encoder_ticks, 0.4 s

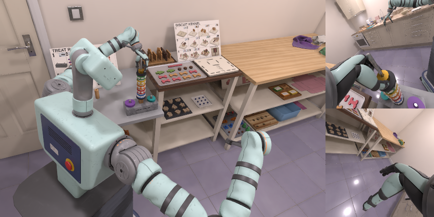R joints -10 83 42 109 110 -90 39, 430 -499 267, 0 0 -100, 100 0 0, 81, tips 13 -10 103, 18 89 104, 3 90 105. L joints 83 51 -36 58 154 -122 6, 581 204 294, -34 -14 -93, -30 95 -3, 17, tips 13 -19 104, 13 -59 105, 5 -37 56. Torso joints 188. Base. Camera -212 -526 942, 62 43 -65, 62 -78 8
1934,2997,2523,3286,3301,1028,2491,81,13,-10,103,18,89,104,3,90,105,2996,2627,1638,2706,3795,664,2119,17,13,-19,104,13,-59,105,5,-37,56,188,0,0,2048

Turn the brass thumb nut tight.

1933,2997,2524,3286,3301,1028,2491,81,13,-10,103,18,89,104,3,90,105,2885,2747,1675,2972,3551,981,2327,20,13,-16,104,13,-61,105,5,-37,55,188,0,0,2048
